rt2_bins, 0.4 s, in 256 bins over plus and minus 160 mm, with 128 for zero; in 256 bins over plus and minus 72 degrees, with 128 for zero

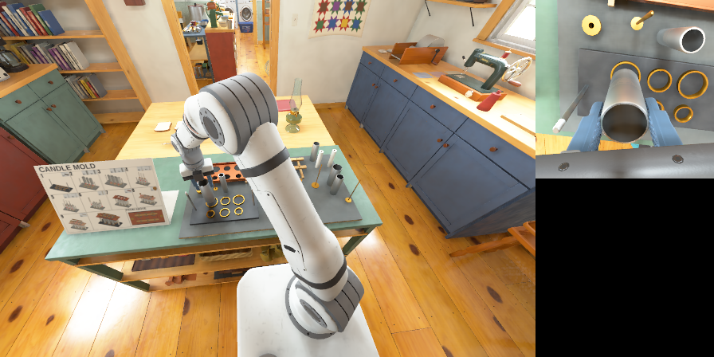R 496 343 160, 0 0 -100, 21 -98 0, 43. Base. Head -7 49. Camera 1 141 739, 65 -8 -75, -12 -99 0

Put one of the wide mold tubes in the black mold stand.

0 129 128 110 128 128 128 177 128 128 128 128 128
